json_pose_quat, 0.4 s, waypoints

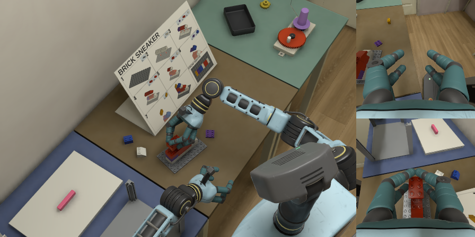R 544 -59 127, -3 81 -59, 100 4 0, 0, tips 19 -7 130, 19 6 130, -19 22 131, -19 -22 131. L 327 -69 150, 4 -82 -57, -100 -5 0, 44, tips 19 30 131, 19 -30 131, -19 -29 131, -19 30 131. Base. Camera -96 421 1446, 44 -35 -83, -64 -77 -2
{"right": {"position": [0.544, -0.059, 0.127], "rotation": [0.328, -0.617, -0.642, -0.315], "gripper": 0.000, "thumb": [0.019, -0.007, 0.130], "index": [0.019, 0.006, 0.130], "middle": [-0.019, 0.022, 0.131], "ring": [-0.019, -0.022, 0.131]}, "left": {"position": [0.327, -0.069, 0.150], "rotation": [0.317, 0.642, -0.612, 0.336], "gripper": 0.044, "thumb": [0.019, 0.030, 0.131], "index": [0.019, -0.030, 0.131], "middle": [-0.019, -0.029, 0.131], "ring": [-0.019, 0.030, 0.131]}, "base": [0.000, 0.000, 0.000]}

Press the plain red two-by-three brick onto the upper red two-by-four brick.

{"right": {"position": [0.544, -0.057, 0.124], "rotation": [0.329, -0.615, -0.644, -0.314], "thumb": [0.019, -0.006, 0.129], "index": [0.019, 0.004, 0.129], "middle": [-0.019, 0.016, 0.130], "ring": [-0.019, -0.016, 0.129]}, "left": {"position": [0.326, -0.069, 0.150], "thumb": [0.019, 0.030, 0.132], "index": [0.019, -0.031, 0.131], "ring": [-0.019, 0.029, 0.131]}}
